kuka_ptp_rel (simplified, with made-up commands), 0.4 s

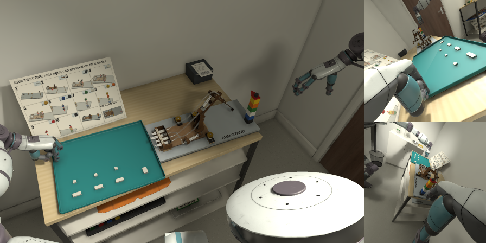R joints -23 127 52 65 149 -82 -83, 805 -450 222, 0 1 -100, 9 100 1, 119, tips 21 -14 152, 30 130 154, 6 130 155. L joints 117 79 -90 64 140 -80 -92, 670 677 24, 7 -16 -98, -36 91 -18, 0, tips 30 -55 100, 26 -59 153, 9 -55 93. Torso joints 292. Base. Camera -36 240 1015, 66 -9 -75, -10 -99 4

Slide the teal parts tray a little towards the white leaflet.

R: PTP_REL {A1 -0.02, A2 0.04, A3 -0.02, A4 0.05, A5 -0.01, A6 0.07, A7 0.05}
L: PTP_REL {A1 0.54, A2 -0.63, A3 -0.98, A4 -3.34, A5 0.66, A6 -1.90, A7 -2.00}
L: SET_index({index_x -0.1, index_y -1.5, index_z -0.1})
